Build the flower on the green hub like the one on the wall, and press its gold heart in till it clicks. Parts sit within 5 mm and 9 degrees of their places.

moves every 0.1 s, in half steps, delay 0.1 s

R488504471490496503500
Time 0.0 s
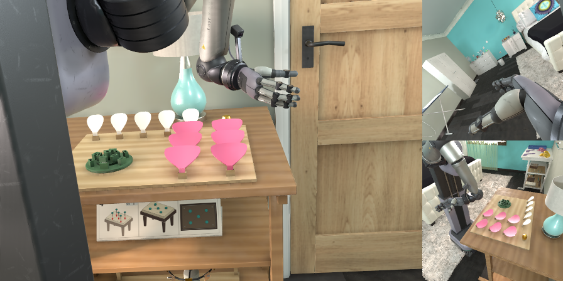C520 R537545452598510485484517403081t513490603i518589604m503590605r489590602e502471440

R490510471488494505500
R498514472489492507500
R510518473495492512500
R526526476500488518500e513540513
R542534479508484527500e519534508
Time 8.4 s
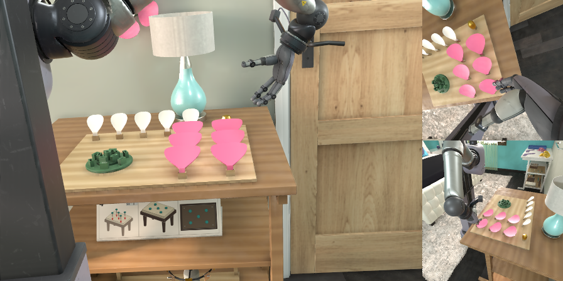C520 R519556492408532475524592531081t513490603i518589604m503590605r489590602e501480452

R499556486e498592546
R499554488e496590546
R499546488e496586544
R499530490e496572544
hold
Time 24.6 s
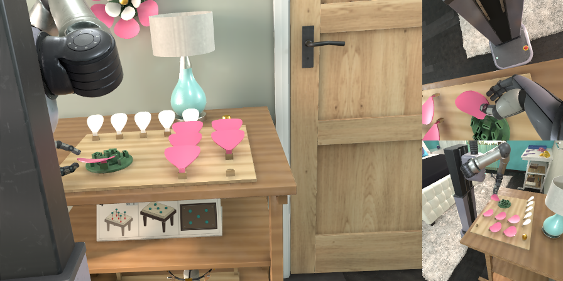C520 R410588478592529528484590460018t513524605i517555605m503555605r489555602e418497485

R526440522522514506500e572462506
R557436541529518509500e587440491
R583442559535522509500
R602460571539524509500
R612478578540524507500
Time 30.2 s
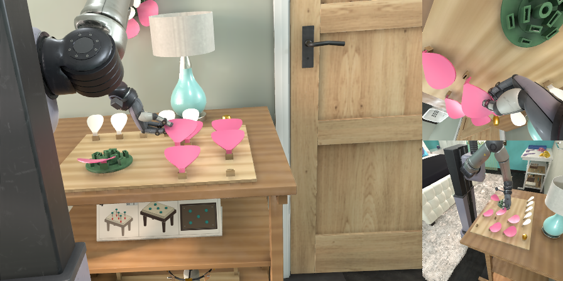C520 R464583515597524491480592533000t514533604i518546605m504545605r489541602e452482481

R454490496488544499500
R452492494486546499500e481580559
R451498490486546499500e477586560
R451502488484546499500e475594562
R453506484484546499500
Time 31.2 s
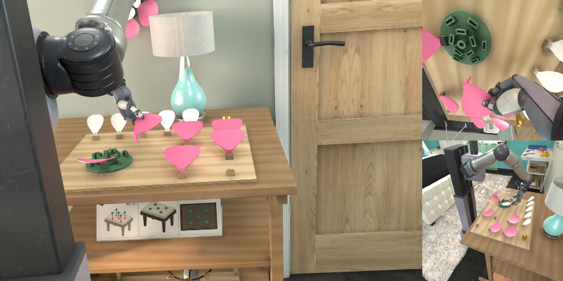C520 R445580523571523433500594533000t514533604i517546605m504545604r490542602e448494490

R487534445478516496500
R491536439478510496500
R495534435478502496500
R500530432
hold
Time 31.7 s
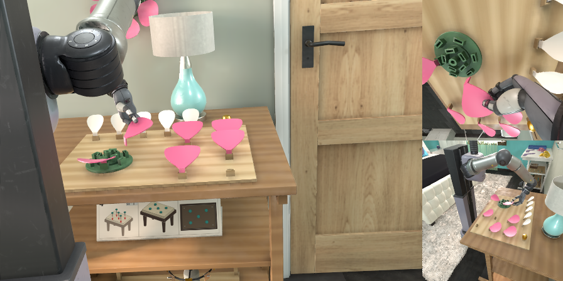C520 R441584525556524421505595531000t514533604i517546605m504545604r490542602e447501493

hold
R504518428
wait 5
R504516428
hold
hold
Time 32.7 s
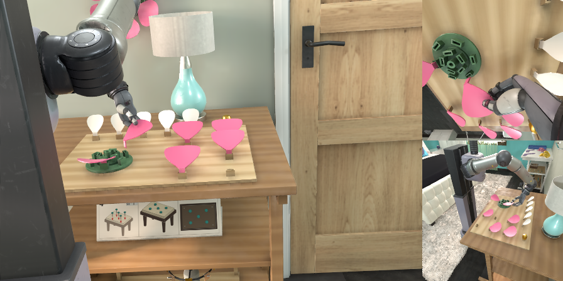C520 R441585525556524420505595532000t514533604i517546605m504545604r490542602e447501493

R504514428
hold
R504514428478490496500
hold
R504518428474488496500
R504524426470486497500
R504528426468486497500t498508498i500496499m500498499r499500500
R504530426
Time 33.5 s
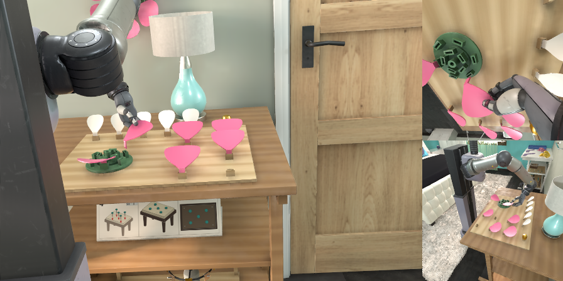C520 R441586525556521420504596529000t513533604i518546605m504545604r490542602e447503494

R504528428
R504526426476488496500
R502524426
R502524426
R502526426
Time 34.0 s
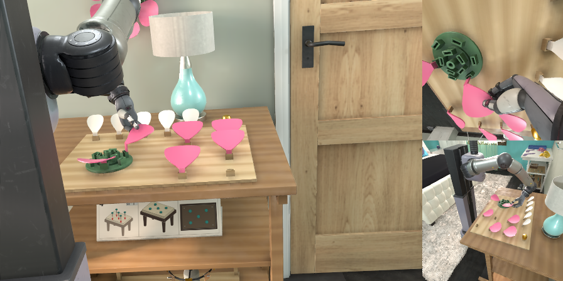C520 R441588525556520420504596527000t513533605i518546605m504545605r489543602e446505495

R502528424
R502528424e476586522
R500528424r501497499
R500524424
hold
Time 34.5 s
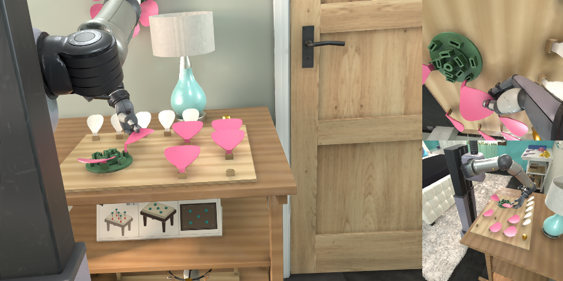C520 R441591524556520420504596527000t512533605i518545605m504545605r489544603e447507495

R502516426t501508497
hold
hold
R502506428
R502498428
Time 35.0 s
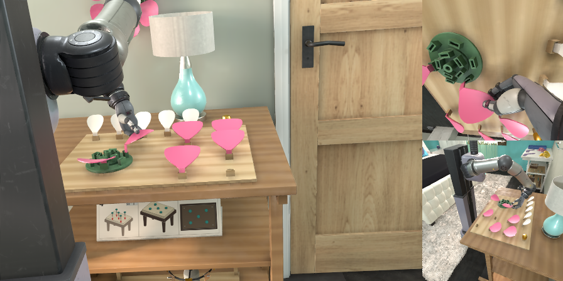C520 R441591524556520420504596527000t512533605i518545605m504545605r489544603e447507495

R502490428
R504488428
R504492428
R504498428
hold
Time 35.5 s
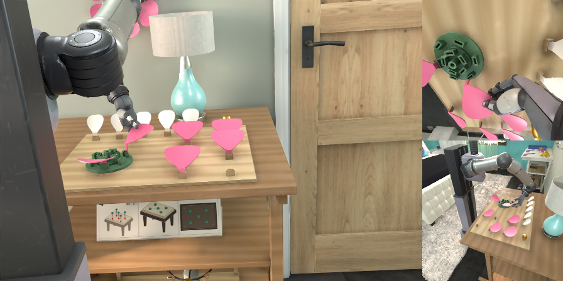C520 R441587524556520420504596527000t513533604i518546605m504544604r490542602e447505494

hold
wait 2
R502510432480492498500
R502508434484496503500t501508497r500499499
R502510434484496503500
R504516430482494500500
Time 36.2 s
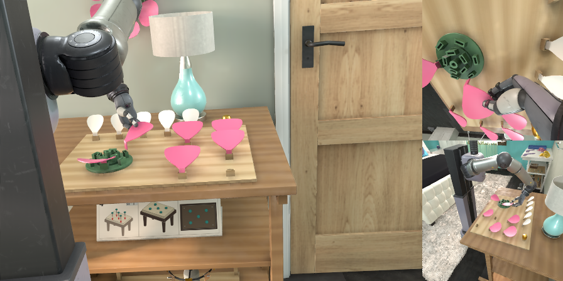C520 R441586525554522419503596528000t513533604i518546605m504544604r490542602e449503494

R502522428
R502526428r500501500
R502526428
R502526428
R502524426
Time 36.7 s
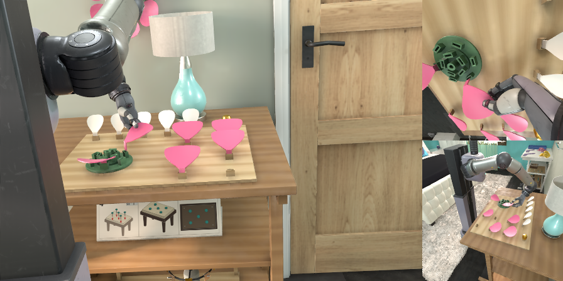C520 R441587525552524418502596529000t513533604i518546605m504544604r490543602e449504494

R500526426
R500526424
R500528424
R500528424
R500528424
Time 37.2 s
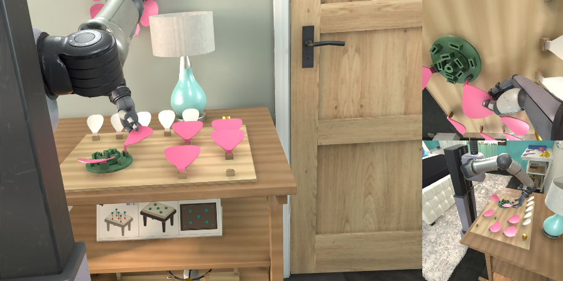C520 R441590525552524418502596529000t513533604i518546605m504545604r490543602e448506495

hold
hold
hold
hold
Rt501506498m500499500
Rt500502500i500499500
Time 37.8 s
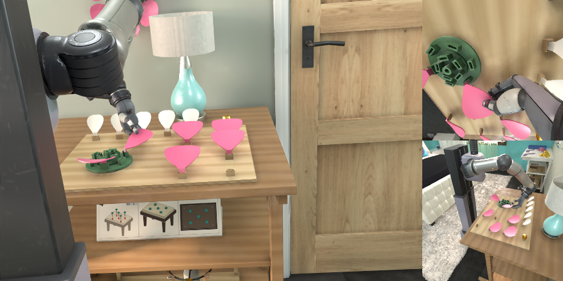C520 R441591524552524418502596529000t513533604i518546605m504544604r490543602e448506495

Rt500499500i500501500m500501500r500501500
Rt500498500i500502500m500502500r500503500
Rt500497500i500503500m500504500r500504500
Rt500496500i500504500m500505500r500505500
Rt500494500i500506500m500507500r500509500
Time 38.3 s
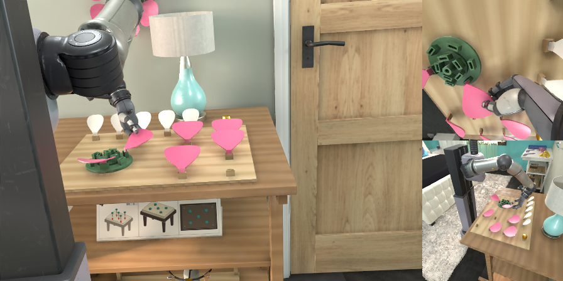C520 R441591524552524418502596529006t513530605i518549605m504548605r490546602e448506495

Rr500508500
hold
Rm500502501
hold
R500512424
Rt499499500
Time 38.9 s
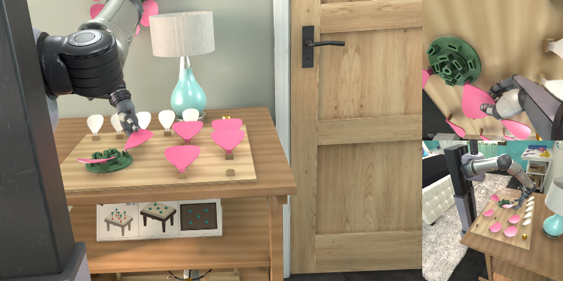C520 R441591524552524418502596529017t513525605i518554605m504554605r490555602e448506495

R500510426
hold
R498510432476488496500
R491510437
R484508446474486496500
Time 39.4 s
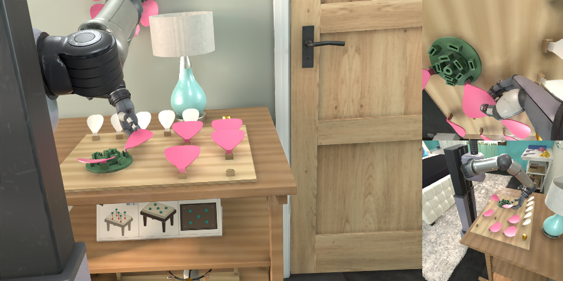C520 R440591525552524418502596529018t512524604i518554605m504554606r490555602e447506495

R478508450472484496500
R482502446470482495500
R489498439472480496500
R502494432474472494500
R510496429474464494500
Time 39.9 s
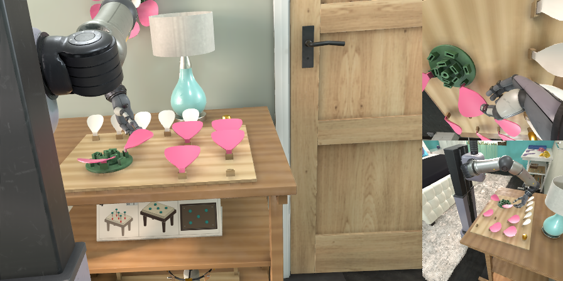C520 R437587531554524419502596529018t512524604i518554605m504554606r490555602e444508496

R522502430476454494500
R530506434478448494500
R539512439480442494500
R543516443482442494500
R547522448484440497500
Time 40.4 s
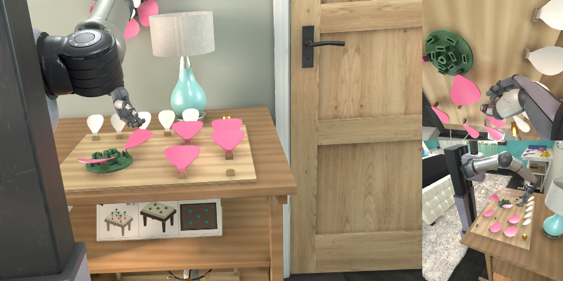C520 R441583534569525432497595532018t512524604i518554605m504554606r490555602e443503494

R548524450486442497500
R550528452488442497500
R550530454490444497500e507538517
R546532458492446499500
R542534457492450499500
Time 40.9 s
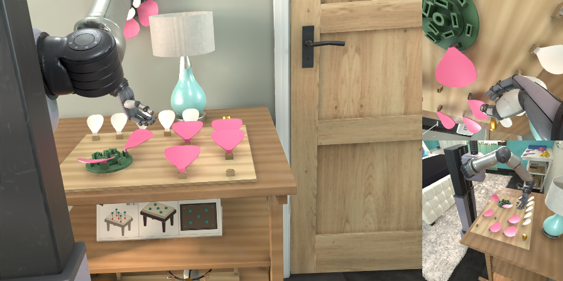C520 R452584538589527464485593533018t512524604i518554605m504554606r490555602e447496491

R534538457492456499500
R528540456490462499500
R520540458490470499500
R516540457490476499500
R510536455
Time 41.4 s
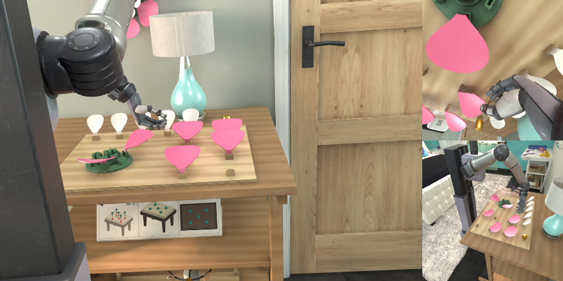C520 R458589540595528486477592531018t512524604i518554605m504554606r490555602e449494490

R506532454488488499500
R502524454488492499500
hold
hold
hold
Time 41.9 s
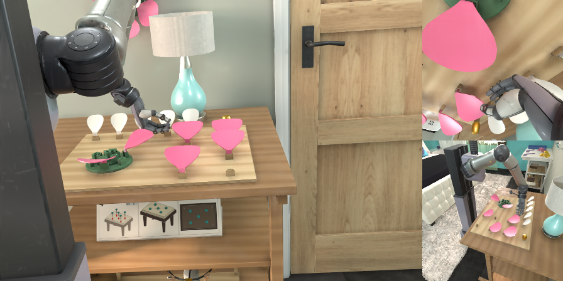C520 R460591540595529490475592531018t512524604i518554605m504554606r490555602e449495490

hold
R496516453
R496516455
R494516455
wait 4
R506518452
R516522451
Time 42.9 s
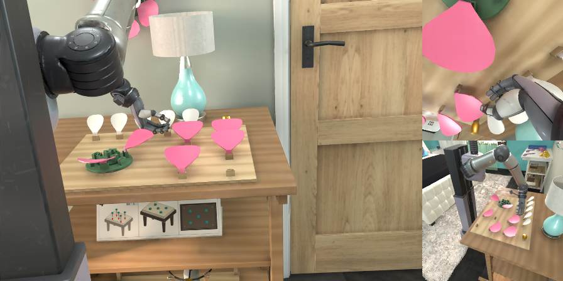C520 R460591540595529490475592531018t512524604i518554605m504554606r490555602e449495490

R528524450
R532526451
R530524452
R522522454
R512520453
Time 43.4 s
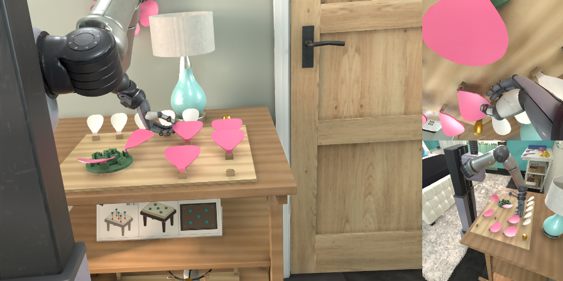C520 R465593540595529490475592531018t512524604i518554605m504554606r490555602e451495490

hold
hold
Rt500504500i500495500m500495500r500497500
Rt500505500i500494500r500496500
Rt500505500i500494500m500494500r500496500
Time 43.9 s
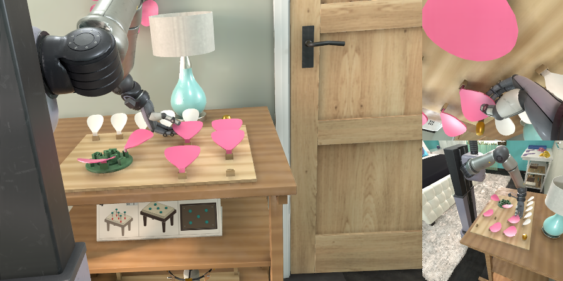C520 R467594539595529490476592530014t512526605i518552606m504552606r490553602e452495490

Rt500505500i500494500m500494500r500496500
Rt500505500i500494500m500494500r500496500
Rt500505500i500494500m500494500r500496500
R496514455t500502499i500498499m500499499r500492500
R496506455t501506497i499496498m500499498r500492500
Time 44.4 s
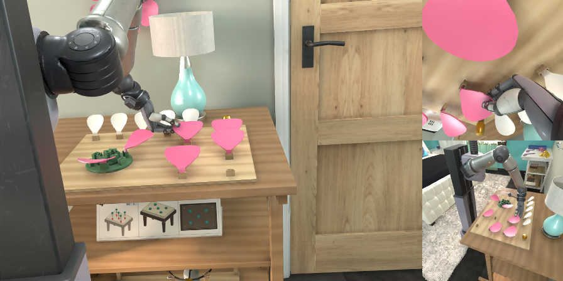C520 R467594539595529490475592530002t512531605i518545606m504545606r490548602e452495490

R496496455t501510496i499496498m500499498
R496480455i500498498r500499499
R492468455t501512497i500497499m500497500r500499499e505530512
R486454455t501511497
R476446452m500498500
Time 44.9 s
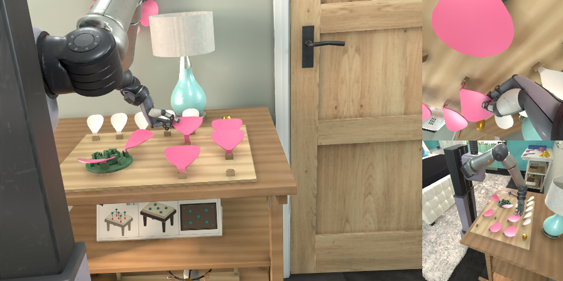C520 R467588540595529491475592531000t513530605i518543606m504543605r489542602e454491487

R454444448484494497500
R427450444
R399464439480492496500
R379480436480492496500e433546536
R367498433480492496500e422562546
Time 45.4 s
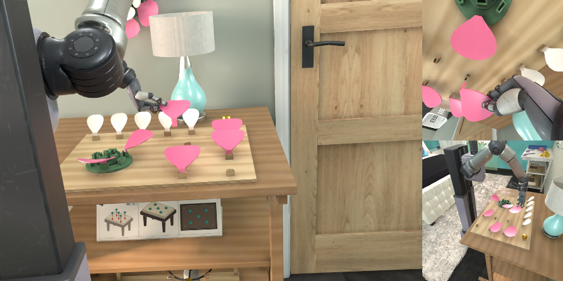C520 R455575538595529491475593528000t513531605i518543606m504543605r489542602e448484483

R363514432480492496500
R367528435482492496500
R375538437482492496500
R393548439482492496500
R415554443
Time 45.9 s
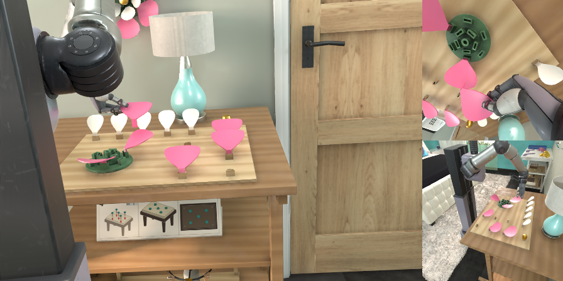C520 R427576533595529491474594523000t513531605i518543606m504543605r489542602e432489486

R442556447484492495500
R468554453t500510497m500498499e461600539
R488546457e477592536
R502536458
R508526458
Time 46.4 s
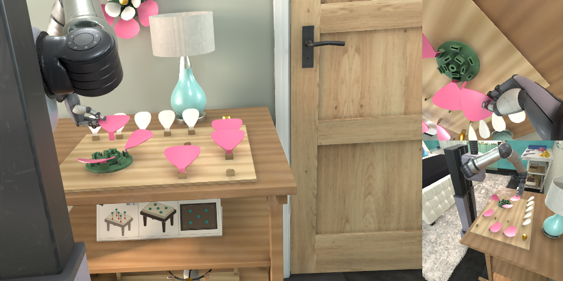C520 R416584531595529491474594520000t512531605i518543606m503543605r489542602e426497488

hold
hold
hold
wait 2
Rm500497498
R514514459
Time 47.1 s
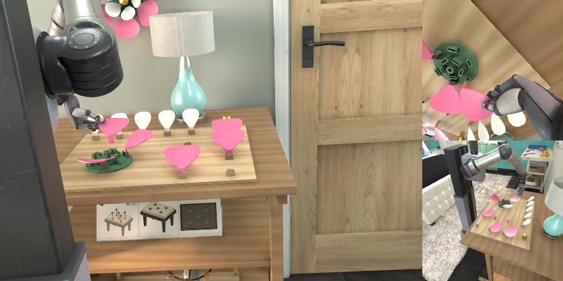C520 R416585531595529491473594520000t512531605i518543606m503543605r489542602e425497489

hold
hold
hold
hold
R509514461497496492500
R509516461505496490500
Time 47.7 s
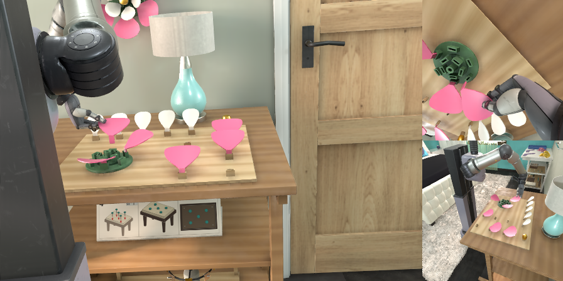C520 R416585531595529491474594520000t512531605i518543606m503542604r489542602e426497489

R509520461505496490500
R509526461
R509528461
R509528461
R509526461
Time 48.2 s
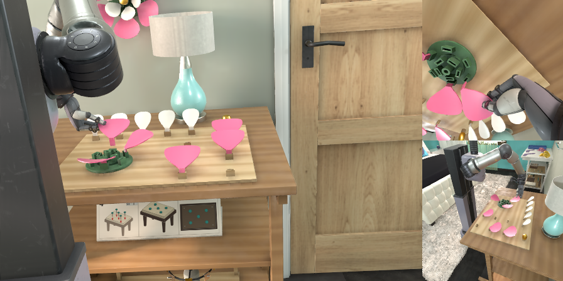C520 R416587531596527492476593527000t512531605i518543606m503542604r489542602e423498488

R509524461
R511522461
R511522461
R512524459
R512526459
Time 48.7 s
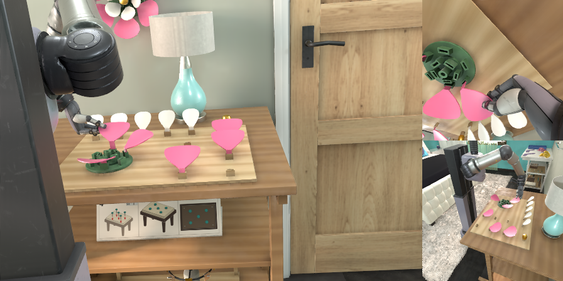C520 R416589531596527492476593527000t512531605i518543606m503542604r489542602e422499488

R512526459
R512524459
R512522459
hold
hold
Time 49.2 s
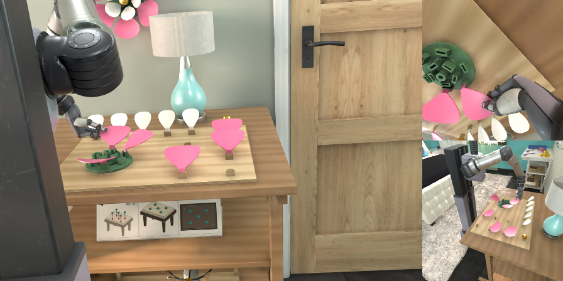C520 R416591530596527492476593527000t512531605i518543606m503542604r489542602e422500489

R511512461
hold
hold
Rt499505498i500499499m500499499
Rt499500500i500501500m500500501r500501500
